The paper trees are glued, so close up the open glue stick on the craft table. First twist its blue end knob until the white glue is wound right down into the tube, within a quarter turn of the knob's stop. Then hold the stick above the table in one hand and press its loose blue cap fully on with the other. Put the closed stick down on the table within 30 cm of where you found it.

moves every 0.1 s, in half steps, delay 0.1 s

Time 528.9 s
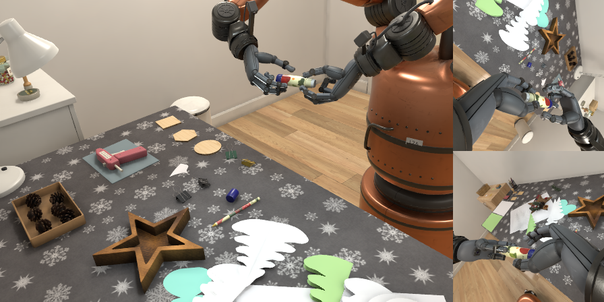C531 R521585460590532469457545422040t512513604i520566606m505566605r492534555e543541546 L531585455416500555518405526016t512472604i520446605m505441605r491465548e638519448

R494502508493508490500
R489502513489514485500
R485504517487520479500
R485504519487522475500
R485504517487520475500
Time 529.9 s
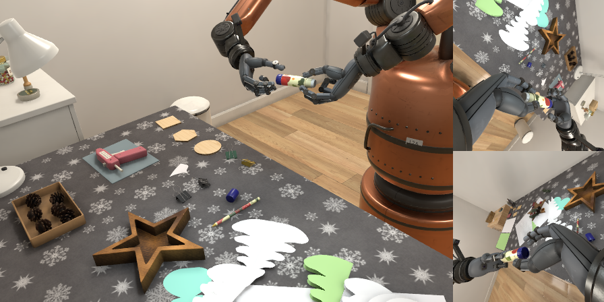C531 R515586465584500445455556430040t512513604i520566606m505566605r492534555e541542555 L531585455416500555518405526016t512472604i520446605m505441605r491464548e638519448

R502498500575500452500
R500498500568502456500
R500500500550502467500
R500500500527500483500
hold
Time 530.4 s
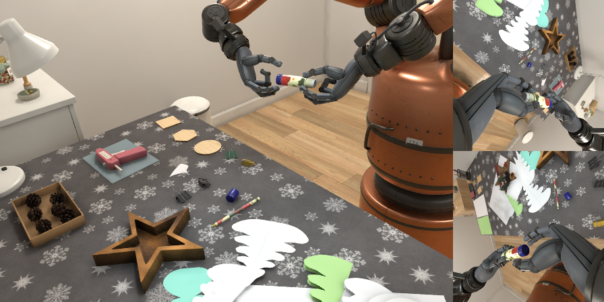C531 R515586465584500445482595473040t512513604i520566606m505566605r492534555e543545541 L531585455416500555517405526016t512472604i520446605m505441605r491464548e638519447

R502498500
R502498502500500500500
Rt500505500i500495500m500495500
R502504500
R502508498498500498500t500505500i500495500
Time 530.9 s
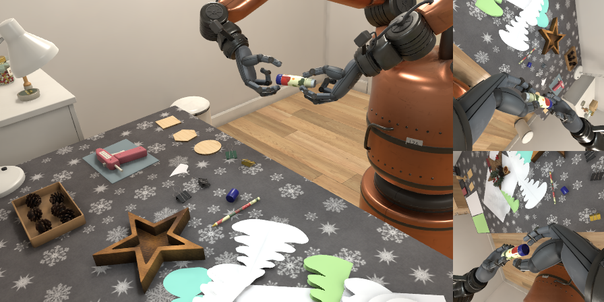C531 R515586465584500445483595475036t512515604i520563606m505563605r492534555e543545541 L531585455416500555518405526016t512472604i520446605m505441605r491464548e638519447

R502508500t500504500i500494500m500496500
R502504500498498498500t500504500i500494500m500496500
Rt500504500i500494500m500496500
R500500500t500504500i500494500m500496500
Rt500504500i500494500m500496500
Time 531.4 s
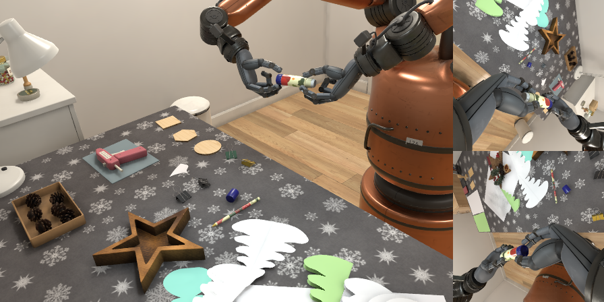C531 R516587465584498446485595473022t512521605i520555606m505557605r492534555e542546541 L531585455416500555518405526016t512472604i520446605m505441605r491464548e638519448

Rt500504500i500494500m500496500
Rt500501500i500498499m500500501
Rt501505498i500497498m500499499
Rt501511497i499496498m500496498r500500498
Rt501513496i499494498m500494497
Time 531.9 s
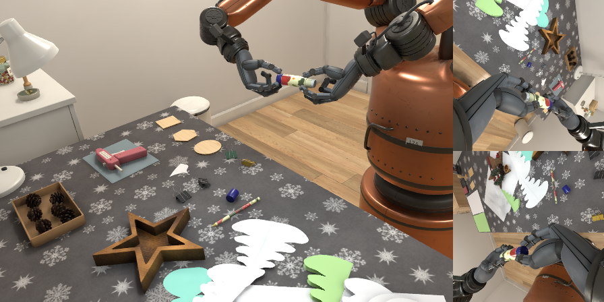C531 R515587465584498446485595473017t513523604i520551605m505555605r492534555e542546541 L531585455416500555518405526016t512472604i520446605m505441605r491464548e638519447

Rr500500497
Ri499494498m500494498
Rr500500498 L502498500504500498500
R500500500494500504500r500500498 L500498500519500489500
R500500500485500511500r500500498 L500498498537500476500
R500500502477500515500 L500498500560500461500
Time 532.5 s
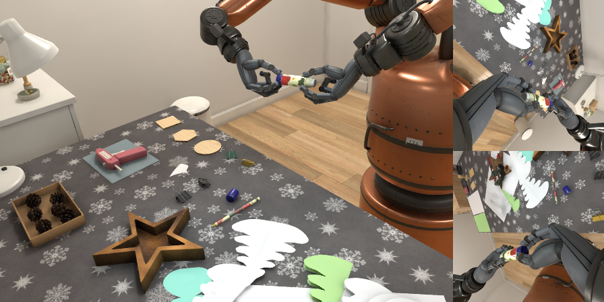C531 R516587464584499446482594470015t513525604i520550605m506555605r492534551e542545543 L531585455416499555512402516016t512472604i520446605m505441605r491464548e635518450

R500500502471502520500r500501498 L500498502579500448500
R500500500467502522500 L500500500587500441500t502488496m500508497r500499499
R500500500467500522500 L502500500589502441500t503486496i499507498m500509497
R500500500467500522500r500501498 L502498502589500443500t503485495i499508498m499510497
R500500500467500522500 L502498502589500443500t501489497i499505498m499507498
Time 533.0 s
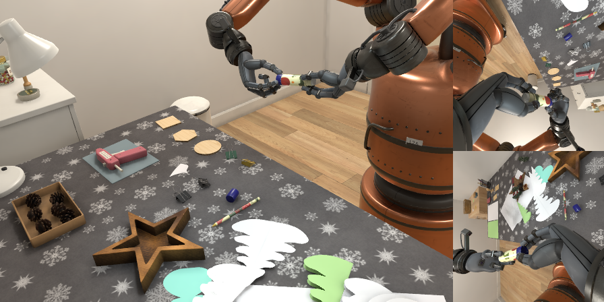C531 R516587465584499446464574443015t513525604i520550605m506555605r492535548e541542551 L531585455416500554461430440016t514472604i520446605m505442605r491463547e621531447

R500500502467500522500 L500498502589500443500m500507498
R500500500467500522500 L500498502589500443500
R500500500467500522500 L502498502589500445500
R502500500467502522500 L502498502589500443500
R502500500467502522500m499493497r500501500 L502498502589500443500
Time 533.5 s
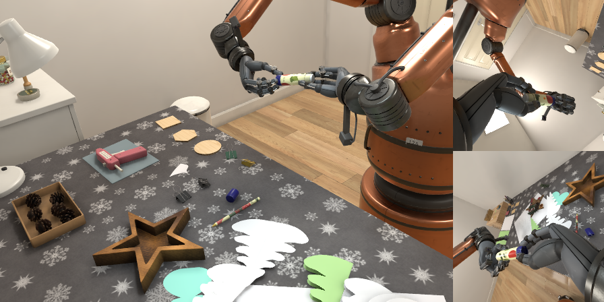C531 R515587465584499446453548426015t513525604i520550605m506555605r491536547e538545558 L531585455416500554446512417016t513473604i520446605m505442605r491463547e614552440

R500500502467500522500 L502498502589500443500
R500500500467500522500 L500500502589502443500
R500500500467500522500 L500498502589502443500
R502500500467500522500 L502498502589500443500t502488496
R502500500467500522500 L502498500587500443500m500508497
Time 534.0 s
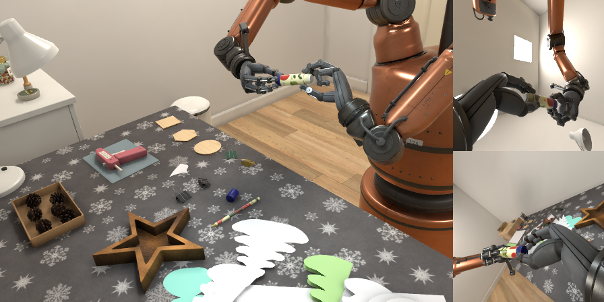C531 R515587465584499445446512417015t514524604i520550605m505554605r491536547e535554563 L531585455416500555477590464016t512472604i520446604m505441605r491463547e617558435

R502502502467500522500 L502498500587500443500t502487496i499505499e533492478
R502502502467500522500 L500498500589500443500t502485495i499506499m499510496
R502502500467500522500 L500498500589500443500t502483494i499507498
R502500500467498522500t498511497i499495499 L500498500587500445500
R502502502465498522500 L500498500587500443500m500510496
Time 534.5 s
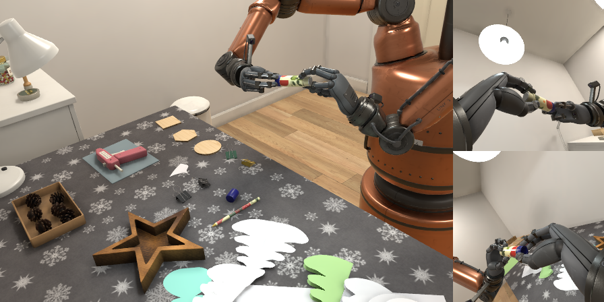C531 R515587465583499445446475419015t514524604i520550605m505554604r491536547e532566563 L531585455416500555529585544015t512472604i520447605m504442605r491463547e627552430

R502502502465498522500 L500498500587500443500
R502500500467500522500 L502498498587500443500
R502498500467500522500 L502500498587500443500
R502498500467500522500t499508498i499498499m501496499 L502500500587500443500
R502500500469500520500 L500498500585500443500
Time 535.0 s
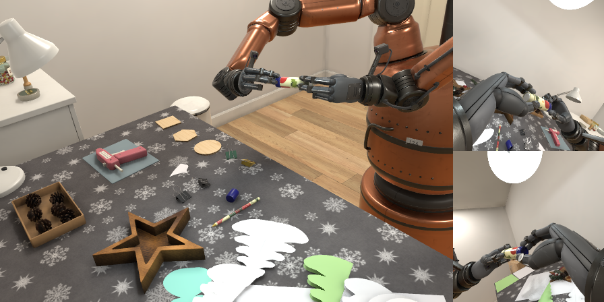C531 R516587465584499445457438435015t513524604i520549605m505554604r491536547e532578558 L531585455417499555555493583015t512472604i520447604m504442604r491463547e637536433

R500500500475500515500 L500498500570500454500
R502500500481498511500t499509498 L502498502548500467500
R502500498490498507500t498510497i499496499m500495498 L500500500525500481500
Rt497511497i499495499 L500498502508500494500t505482493m500511496
Rt497512497
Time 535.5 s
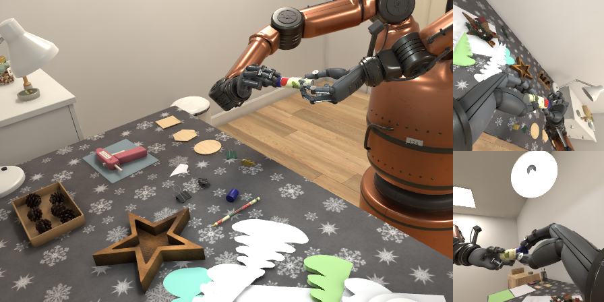C531 R515587465584499446463425445015t514524604i520550605m505554605r491536547e533583553 L531585455416500554547448572014t510472604i520449604m505441604r491463547e643530435

Ri499494498m500494498
Rt497508497i500496498m500496498 L500500500
Rt499503499i500499499m500498499
Rt500499500i500501500m500501500
Rt500497500i499503500m500503500
Rt499495500i500505500m500505500
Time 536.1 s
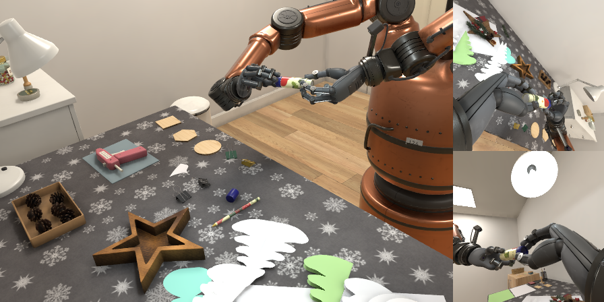C531 R516587465584499446463426444017t515523604i520551605m505555605r491536547e533583553 L531585455416500554547449572014t512472604i520448604m505442604r491463547e643530435

Rt498487500i501516500m500512500r500499504
Ri500515500m500509501r500498505
Rt498494500i500510500r500498506
Ri500503500m500502500r500499504
Rr500499503
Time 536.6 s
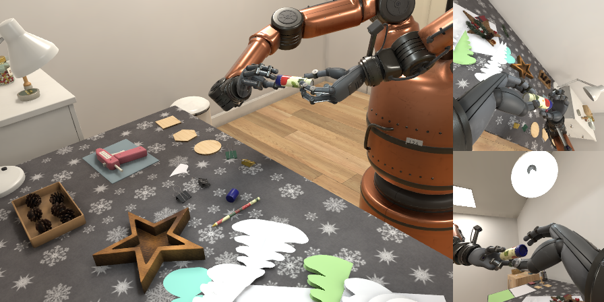C531 R516587465584499446463425444043t513511604i520567605m505566605r492534553e533583553 L531585455416500555547448572014t514471604i520448604m505442604r491463547e643530435

Ri500499500
Rr500500501
Rr500500501
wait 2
R504498500502504496500t500505500i500495500m500495500
R508500498508506492500
R514500495513508487500t500505500i500495500m500495500
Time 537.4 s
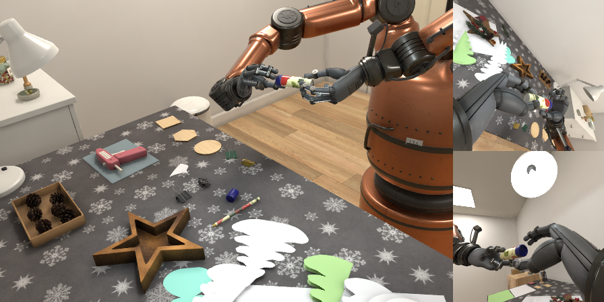C531 R516587464583497444460427444038t513514604i520564605m505564605r492534555e532581556 L531585455416500554547448572014t514471604i520448604m505442604r491463547e643530435

R518500491515510481500t500504500i500495500m500495500e496468536
R519500489517510479500t500504500i500495500m500495500e496470536
R519502489519510481500t500504500i500495500m500495500e498474534 Le502500500
R514500493515510485500t500504500i500495500m500495500
R510500495509506489500t500504500i500495500m500495500 Lt501483494m500511497
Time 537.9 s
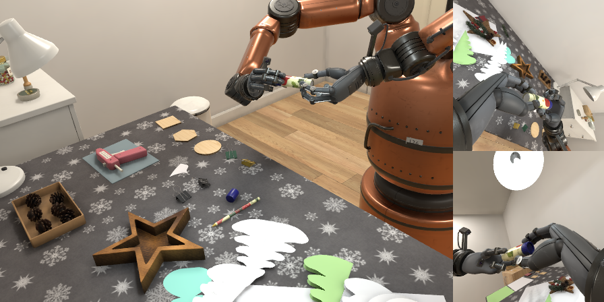C531 R521587461576493436443446438023t513520604i520555605m505556605r492534555e532575565 L531585455416500554547448572014t514471604i520448604m505442604r491463547e643530435

R506500498504502494500t500504500i500494500m500495500
Rt500501500i500499500m500499500
R502498500t500507499i499497499m500498499r500500499
Rt501513497i499495498m500496498r500500498
Rt501517495i499492497m499493497r500500497
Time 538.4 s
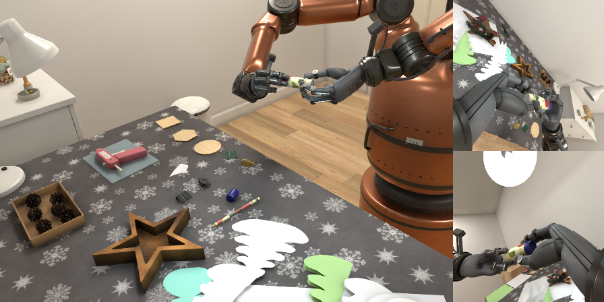C531 R521587461576492435441448438019t513522605i520553606m506554605r492534555e532574566 L531585455416500554547448572014t513471604i520448604m505442605r491463547e643530435

hold
Rt501516495i498491497m500492497r500500498
Rr500500498
Rm500492497r500500498 Lt500487495i499504499m500509497
Lt500496499i500501500m500503499
Rr500500498 Lt500501500i500499500m500499500
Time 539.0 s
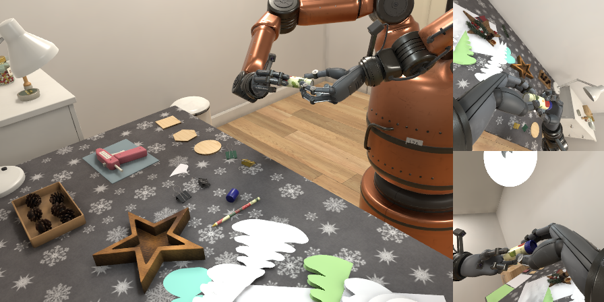C531 R521587461576492435441448438017t513523604i520553605m505553605r492534551e532574566 L531585455416500554547448572015t513472604i520447604m505442605r491463547e643530435

Lt500503500i500497500m500497500
Lt500505500i500495500m500495500
Rr500501498 Lt500513500i500489500m500490500r500501504
Li500489500
Lt500508500i500494500m500498500r500501504
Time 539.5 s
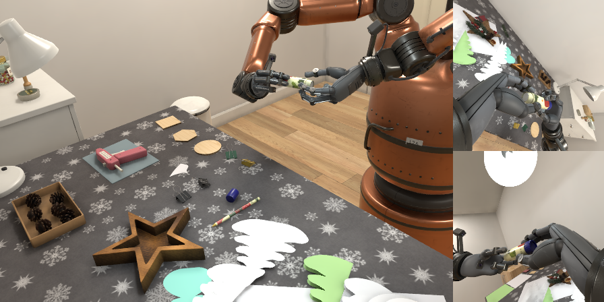C531 R521587461576492435441448438017t512523604i520553605m505553605r492534548e532574566 L531585455416500555547448572033t513481604i520438605m505433605r491464549e643530435

Lm500504500r500501504
Rt502516495r500501499 Lr500501504
Lr500501503
Lr500501502
L502498500
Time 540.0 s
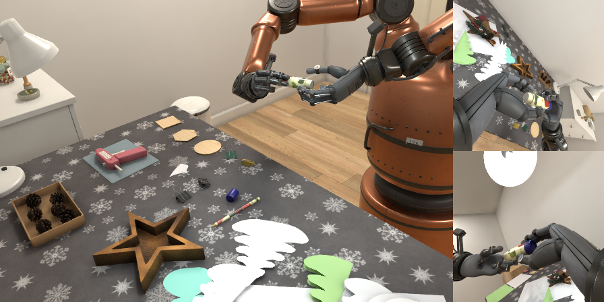C531 R521587461576492435441448438017t512523604i520553605m505553605r492536547e532574566 L531585455416500554547448572039t513486604i520435605m505435605r491466555e643530435

R498498502 L508498496
R496500504 L517500489
R492500506 L529500480
R490500509 L537500476
R491500511 L539500476498502500500
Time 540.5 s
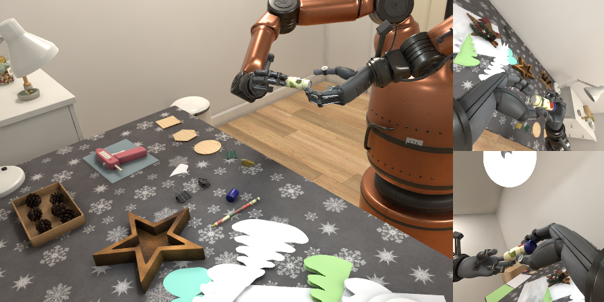C531 R520588462576492435441448438017t512523604i520553605m505553605r492536547e532574566 L537585451416500554547448572039t513486604i520435605m505435605r491466555e649530434

R491500511 L535504478496504500500
R492500508 L517508481488508501500
R494500506504500498500 L501516490478512501500
R496500504517500485500 L488522495472516502500e486514493
R498498500534498470500 L482522499468518502500e478516493
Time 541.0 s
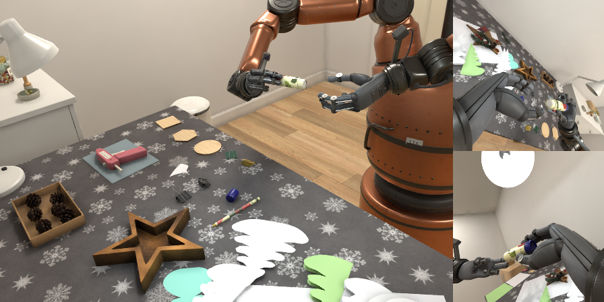C531 R518588464575492435439455435017t512523604i520553605m505553605r492536547e532572568 L540588447421508561554460574039t513486604i520435605m505435605r491466555e652533431

R500498500554494453500 L480522501466518500500e477520491
R502498500571492438500 L480524501466518500500e477522491
R502498500577494434500 L480524499468518502500e478520493
R500498500575494436500 L480522499468518502500e478520495
R500496500575492434500 L480522501468518502500e480520495
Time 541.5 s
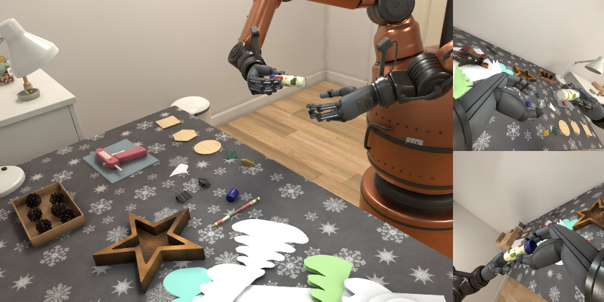C531 R518588464576492435441534427017t512523604i520553605m505553605r492536547e538546566 L535595447432528568567484573039t513486604i520435605m505435605r491466555e646539428

R500496500575494434500 L480524501468516500500e480518497
R500496500565496444500 L480522501468516500500e480518497
R500498500550496459500 L480522501468518502500e478520497
R498502502529498474500 L478522501466518502500e478520497
R494508506509504487500 L478524501466518500500e478522497
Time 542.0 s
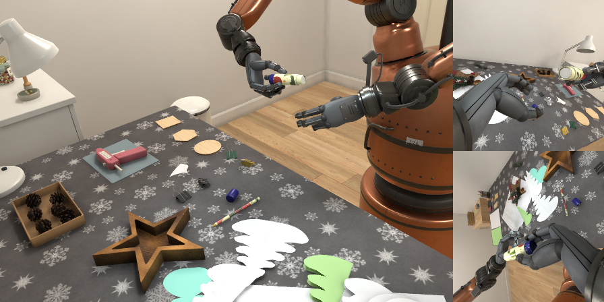C531 R518588464575493435471586457017t512523604i520553605m505553605r492536547e543537553 L529603447443549567578506562039t513486604i520435605m505435605r491466555e641544427

R491512511500508492500 L480522503466518500500
R487516515496512492500 L480524503466518502500
R485520517496514492500 L480524503468518502500
R485520517498514492500 L480524503468518500500
R487518517498512492500 L478524503466518500500e472514508
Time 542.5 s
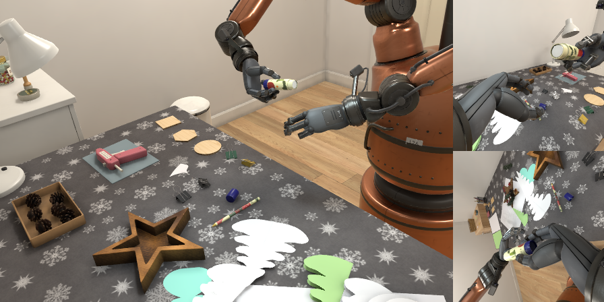C531 R513593468566486426473587459017t512523604i520553605m505553605r492536547e542539556 L523611448455570555588524541039t513486604i520435605m505435605r491466555e635551426

R485520517496514492500 L478524503466518502500e463496518
R483520519496514492500 L474524509466516502500e461496520
R485520519498514492500 L473528512466514500500e457500522
R487522517497514490500 L471530514464512500500e455496528
R485520517497514490500 L467530516464512500500e444488541
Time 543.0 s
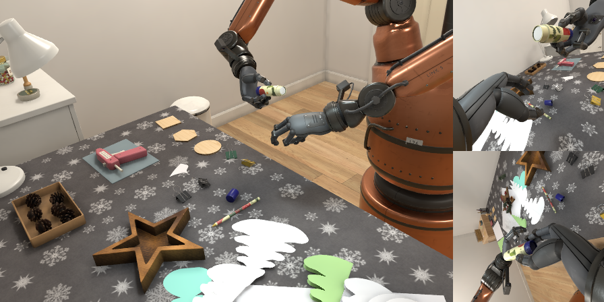C531 R509599472554478419475588460017t512523604i520553605m505553605r492536547e540542561 L516619450461585536592535518039t513486604i520435605m505435605r491466555e624551432

R483520517498514492500 L467530518464512498500
R485520517496512492500 L467528518462512500500
R487520517496512492500 L467530516462512500500
R487520517498514492500 L467530516464512500500
R485520517498514492500 L469530516464512500500
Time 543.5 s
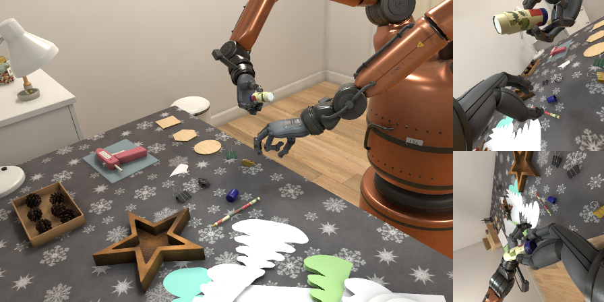C531 R504604477542472413477589460017t512523604i520553605m505553605r492536547e538546565 L507628454464593509593536495039t513486604i520435605m505435605r491466555e608548448

R485520517498514492500 L469530516464512500500
R485520517498514492500 L467530516464512500500
R487520515498514492500 L467532518464512500500
R487518517498514492500 L467532518464512500500
R485518517496514492500 L469532518462512500500
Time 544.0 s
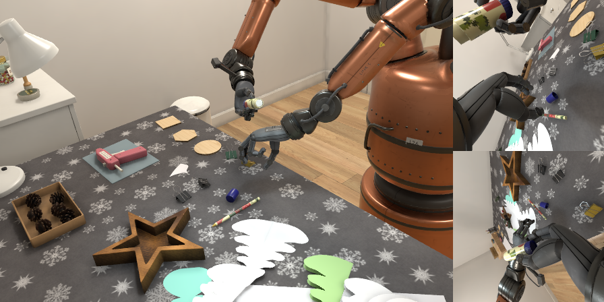C531 R500609481529468410478590461017t512523604i520553605m505553605r492536547e536549570 L498636457464592484591532474039t513486604i520435605m505435605r491466555e595552465

R485520517495512490500 L469532516464510500500
R487520515497512490500 L469530516466510500500
R489514513498510494500 L477526513472510500500
R492510508498508496500 L483518511478508501500
L490508505488504501500
